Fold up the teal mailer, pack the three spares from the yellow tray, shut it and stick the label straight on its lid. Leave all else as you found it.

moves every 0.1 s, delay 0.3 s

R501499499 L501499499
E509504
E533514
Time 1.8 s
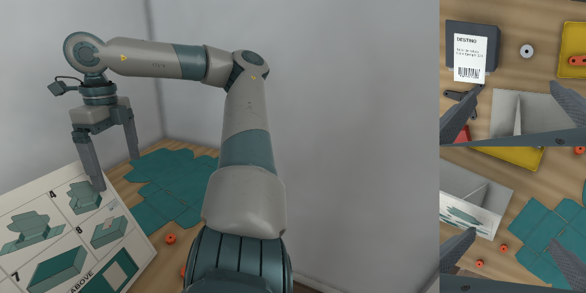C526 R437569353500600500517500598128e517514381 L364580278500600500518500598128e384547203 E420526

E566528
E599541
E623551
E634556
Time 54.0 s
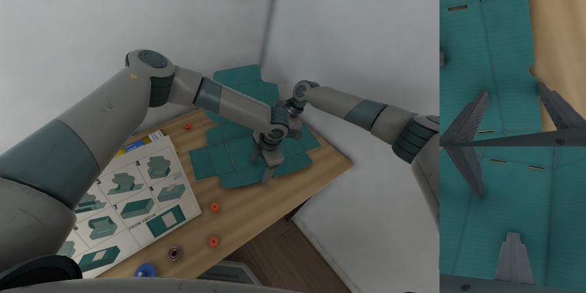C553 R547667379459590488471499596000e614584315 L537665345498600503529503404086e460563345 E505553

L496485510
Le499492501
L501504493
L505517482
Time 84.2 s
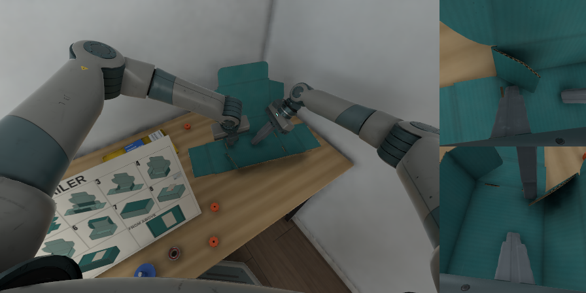C553 R536666379444581484473500596000e609589315 L512665377506595530596486523000e433561347 E505553

L446489481485499504540e460486492
L455496488489500504532
L465502492493500503535
L473507494497500502500
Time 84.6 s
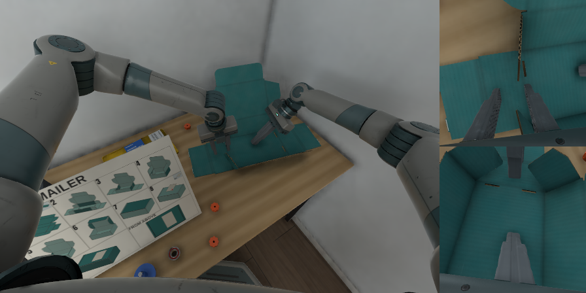C553 R536666379444581484473500596000e609589315 L500661365510599511596487525041e418557346 E505553

L477509495
L484508497
L491505498
hold
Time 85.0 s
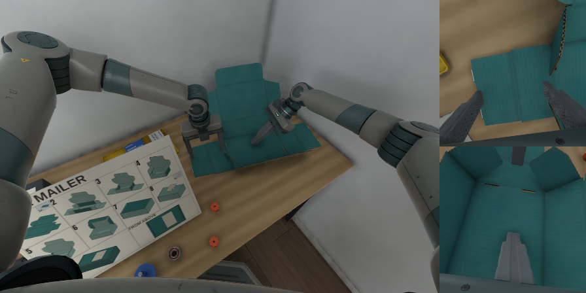C553 R536666379444581484472500596000e609589315 L487660362507600502596493526105e408555343 E505553

hold
hold
hold
hold
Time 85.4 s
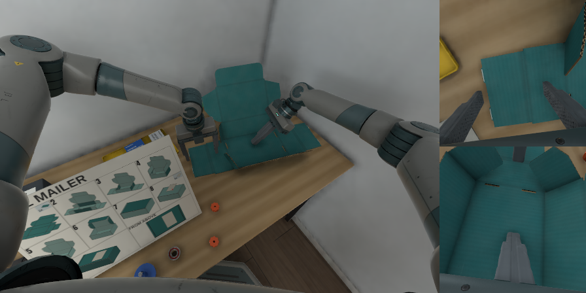C553 R536666379444581484472500596000e609589315 L482662361506600502596494526105e405556342 E505553

hold
L500500501
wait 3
L500509500
L500517500
L500519500
L501513501
L504507502
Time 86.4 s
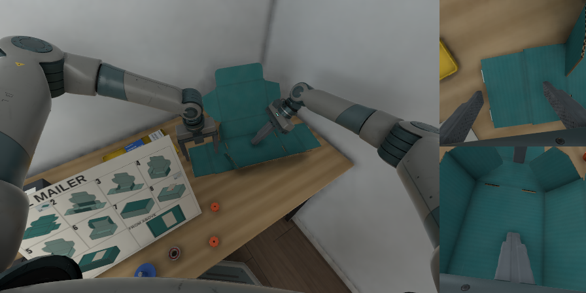C553 R536666379444581484472500596000e609589315 L483664361506600502596494526105e406556342 E505553

L506503502e510502503
R498513497 L508503502e510501503
R496513497 L509502503
L508500502
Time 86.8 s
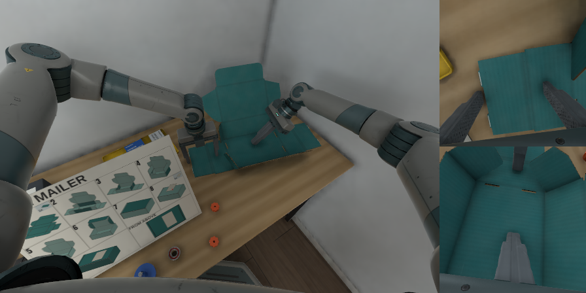C553 R536666379444581484472500596000e609589315 L483668361505600501596495527105e407559343 E505553

L506498502
L506496502
L506494502
L507492502
